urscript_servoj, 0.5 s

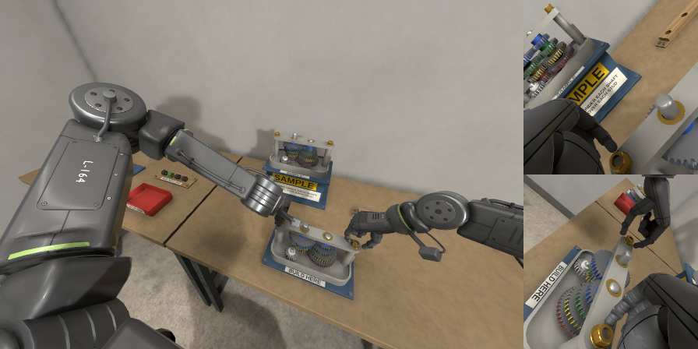R joints 105 48 -115 109 116 -43 -37, 468 -103 143, 0 -2 -100, 13 99 -2, 15, tips 13 20 104, 13 58 105, 5 37 62, -9 34 55, -18 32 50. L joints 120 38 -130 130 53 -58 98, 463 108 144, 0 0 -100, -99 12 0, 15, tips 13 -20 104, 13 -59 105, 6 -36 62, -9 -34 55, -18 -33 49. Torso joints 773. Base. Camera 133 34 576, 73 31 -62, 39 -92 0
servoj([1.8292, 0.8344, -2.0008, 1.8949, 2.0323, -0.7442, -0.6388]) # right
rq_move(209) # right
set_thumb([0.013, 0.020, 0.104]) # right
set_index([0.013, 0.058, 0.105]) # right
set_middle([0.005, 0.037, 0.062]) # right
set_ring([-0.009, 0.034, 0.055]) # right
set_little([-0.018, 0.032, 0.050]) # right
servoj([2.0902, 0.6584, -2.2658, 2.2619, 0.9264, -1.0048, 1.7145]) # left
rq_move(209) # left
set_thumb([0.013, -0.020, 0.104]) # left
set_index([0.013, -0.059, 0.105]) # left
set_middle([0.006, -0.036, 0.062]) # left
set_ring([-0.009, -0.034, 0.055]) # left
set_little([-0.018, -0.033, 0.049]) # left
set_torso([0.773])
set_base([0.000, 0.000, 0.0000])

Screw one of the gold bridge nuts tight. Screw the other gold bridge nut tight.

servoj([1.7007, 0.5783, -1.8675, 1.4886, 2.3585, -1.3972, -1.6984]) # right
rq_move(210) # right
set_index([0.012, 0.059, 0.105]) # right
set_middle([0.005, 0.036, 0.062]) # right
set_little([-0.018, 0.032, 0.049]) # right
servoj([2.1741, 0.2297, -2.3247, 2.0559, 1.4655, -1.3328, 2.5547]) # left
rq_move(208) # left
set_middle([0.006, -0.037, 0.062]) # left
set_little([-0.018, -0.033, 0.050]) # left
